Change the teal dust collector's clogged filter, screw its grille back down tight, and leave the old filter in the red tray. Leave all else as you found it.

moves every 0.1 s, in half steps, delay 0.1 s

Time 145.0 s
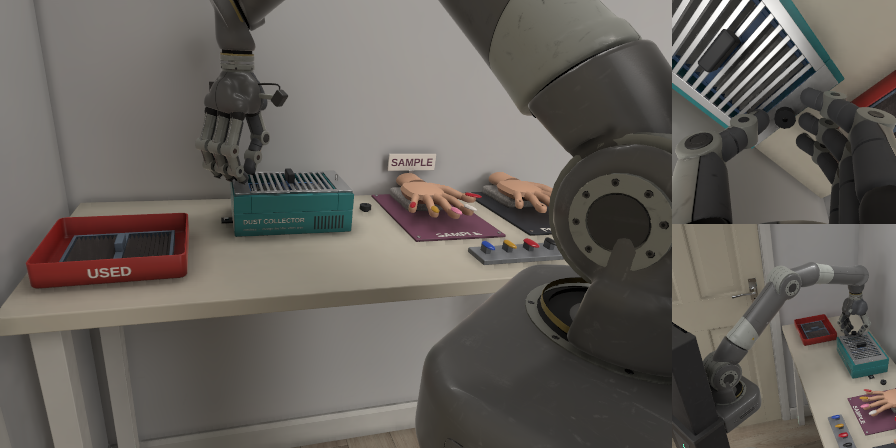C522 R461557463500600500457500410033t500471675i530526678m500527678r470527678e522461389

R500500500500438500500
R500500500500462500500
R500500500500470500500
R499500498498470501500
R500500500499470498500
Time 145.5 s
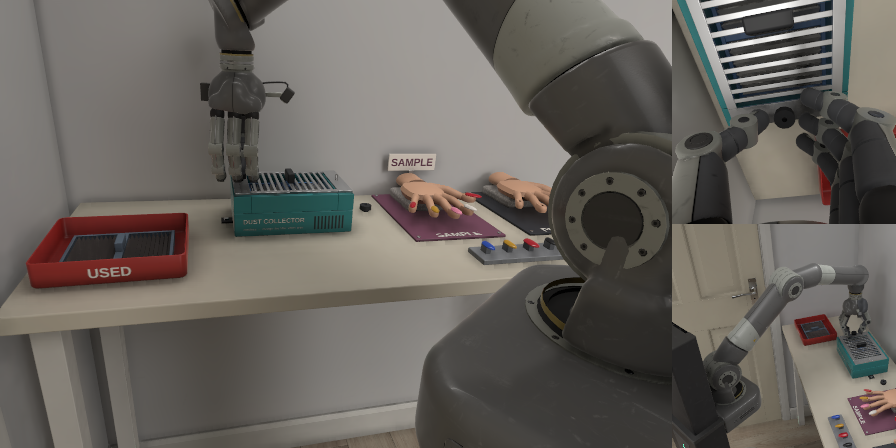C522 R461557463500600500506500400033t500471675i530526678m500527678r470527678e525462392

R503502501499472498500e509506510
R499500498500476500500e526508521
R501498502501486502500
hold
hold
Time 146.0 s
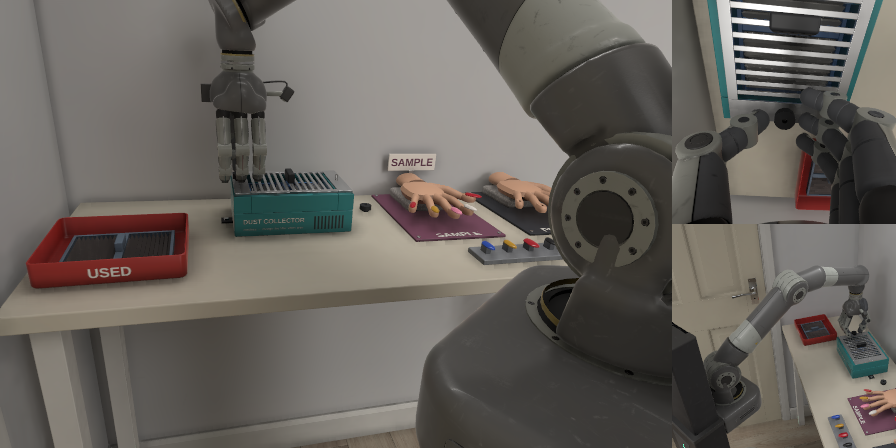C522 R461557463500600500526500403033t500471675i530526678m500527678r470527678e529463395

hold
R500500500500502500500t500505500i500496500m500495500r500495500
R499500498500504500500t500509500r500490500
R499500498499504498500t500506500i500496500m500495500r500495500
R500500500500504500500t500504500i500496500m500495500r500495500
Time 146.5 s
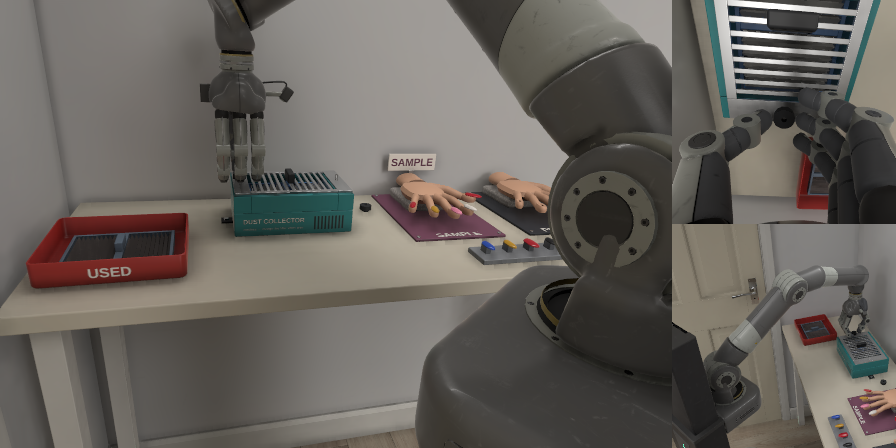C522 R461557463500600500524500403025t500476676i530523678m500524678r470521678e529463395

R500500500500506500500t500499500i500496500m500495500r500497500
R502500499500512500500i500496500m500499500
R500502500500530500500t500503499i500501500m500498499r500499500
R500500500500550500500t500508498i500499500m500497499r500498499
R500500500500572500500t500512496i500498499m500494498r500497498
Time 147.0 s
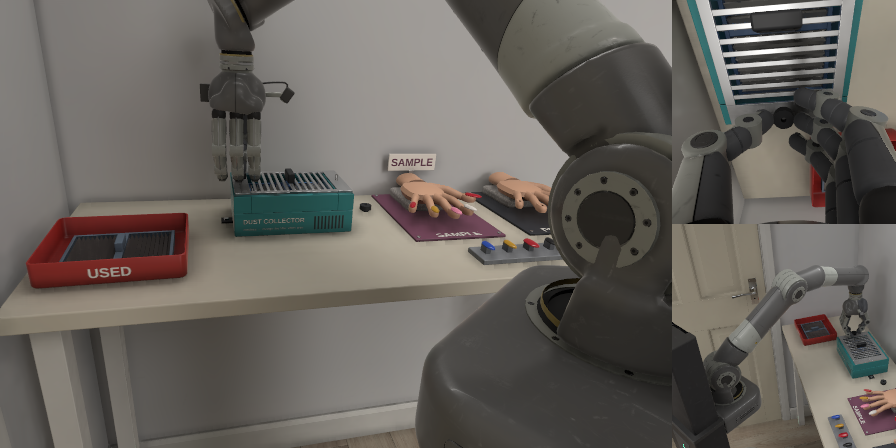C522 R461557463500600500506500400022t500476676i530520678m500522678r470518678e528463394

R500500500500590500500t500512496i500496498r500496498
R500500500500598500500i500496499m500492498r500496499
R499500498500602500500
R499500498500602500500t500509497m500490497
R499500498500600500500
